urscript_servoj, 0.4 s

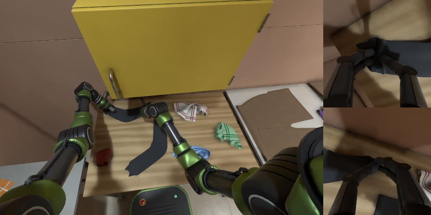R joints -22 10 93 24 -64 73, 650 1 855, 75 -4 -66, 20 -93 29, 0, tips 0 -5 142, 12 5 144, -12 8 145. L joints 11 42 42 33 -101 43, 704 266 796, 23 -5 -97, -54 -84 -8, 10, tips 0 13 141, 12 -14 144, -12 -15 143. Torso joints 600. Base. Head -9 54. Camera 106 -10 1595, 57 -9 -82, -15 -99 0
servoj([-0.3781, 0.1781, 1.6319, 0.4170, -1.1089, 1.2721]) # right
rq_move(255) # right
set_thumb([0.000, -0.005, 0.142]) # right
set_index([0.012, 0.005, 0.144]) # right
set_middle([-0.012, 0.008, 0.145]) # right
servoj([0.1876, 0.7417, 0.7346, 0.5797, -1.7655, 0.7522]) # left
rq_move(235) # left
set_thumb([0.000, 0.013, 0.141]) # left
set_index([0.012, -0.014, 0.144]) # left
set_middle([-0.012, -0.015, 0.143]) # left
set_torso([0.600])
set_base([0.000, 0.000, 0.0000])
set_head([-0.1517, 0.9508])

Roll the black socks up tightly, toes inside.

servoj([-0.3779, 0.1790, 1.6304, 0.4172, -1.1087, 1.2719]) # right
set_thumb([0.000, -0.001, 0.141]) # right
set_index([0.012, 0.003, 0.143]) # right
set_middle([-0.012, 0.003, 0.143]) # right
servoj([0.1830, 0.7354, 0.7358, 0.5806, -1.7582, 0.7539]) # left
rq_move(255) # left
set_thumb([0.000, 0.008, 0.141]) # left
set_index([0.012, -0.009, 0.144]) # left
set_middle([-0.012, -0.008, 0.143]) # left
set_head([-0.1517, 0.9495])
